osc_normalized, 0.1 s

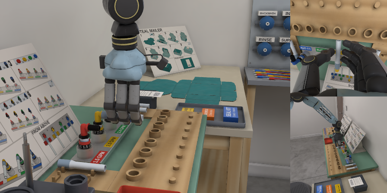R 764 -136 92, -5 -13 -99, 35 92 -14, 21, tips 0 -24 175, 30 20 178, 0 20 178, -30 20 179. Camera 844 692 375, -14 -95 -28, -99 15 0

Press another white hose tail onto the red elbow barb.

[0.004, 0.002, 0.040, 0.000, 0.000, 0.000, 0.72, 0.000, 0.000, 0.000, 0.000, 0.000, 0.000, 0.000, 0.000, 0.000, 0.000, 0.000, 0.000]
